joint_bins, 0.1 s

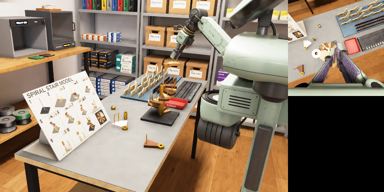R joints 96 106 -58 68 -82 95 -7, 596 -516 357, 49 -12 -86, -23 -97 0, 3. Torso joints 607. Base. Camera 112 755 604, 43 -84 -34, -88 -47 4

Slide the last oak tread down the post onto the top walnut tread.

125 128 126 124 127 127 126 0 128 128 128 128
